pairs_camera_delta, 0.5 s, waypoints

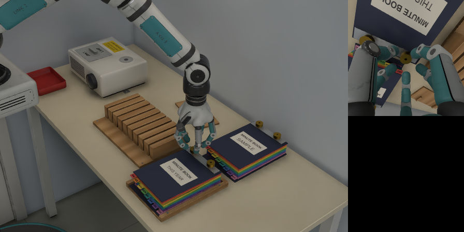R 61 80 1484, -1 83 56, -15 -56 82, 43, tips 0 -33 147, 26 -8 147, 16 22 147, -16 23 147, -25 -8 147. Base. Camera 1756, 1 -82 -57

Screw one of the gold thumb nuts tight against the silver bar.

position x=+0 y=+12 z=+8 rotation rx=+0.5 ry=-49.2 rz=-33.6 grip=-8 thumb thumb_x=+0 thumb_y=+8 thumb_z=+0 index index_x=-2 index_y=+0 index_z=+0 middle middle_x=-1 middle_y=-2 middle_z=+0 ring ring_x=+2 ring_y=-3 ring_z=+0 little little_x=+2 little_y=+0 little_z=+0 | base forward=+0 left=+0 turn_left=+0.0
